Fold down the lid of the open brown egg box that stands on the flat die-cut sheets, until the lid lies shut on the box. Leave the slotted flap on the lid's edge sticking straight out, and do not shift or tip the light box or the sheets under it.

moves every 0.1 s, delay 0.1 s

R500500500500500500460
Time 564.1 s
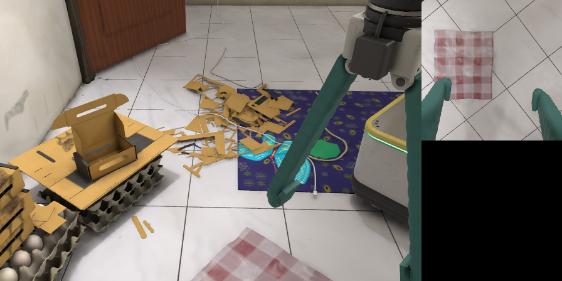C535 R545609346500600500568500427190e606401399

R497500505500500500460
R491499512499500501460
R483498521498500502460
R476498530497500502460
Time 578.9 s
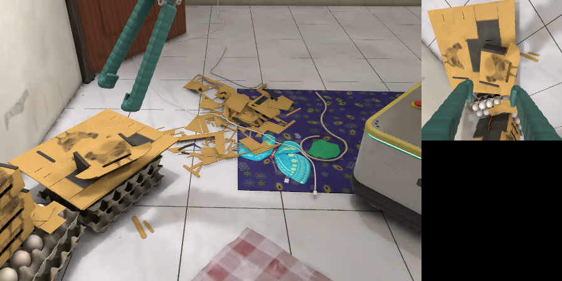C535 R438618475453587483565521427090e560419487

hold
hold
hold
hold
hold
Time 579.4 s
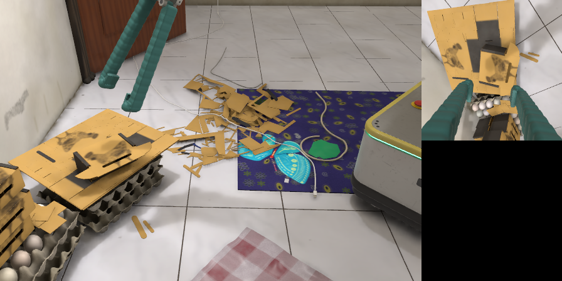C535 R438618475453587483565521427090e560419487

hold
hold
R500500500
hold
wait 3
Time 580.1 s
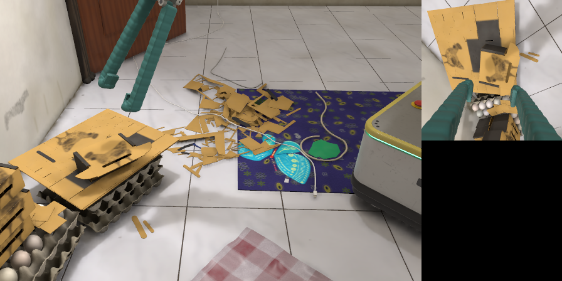C535 R438618475453587483565521427090e560419487

hold
hold
hold
hold
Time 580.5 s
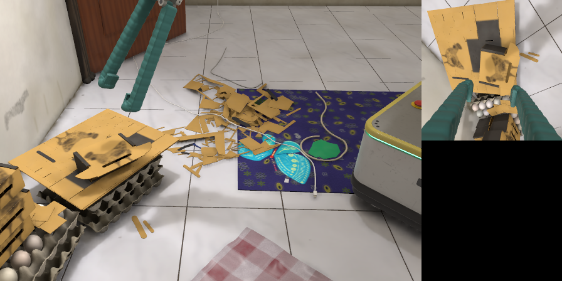C535 R438618475453587483565521427090e560419487

done
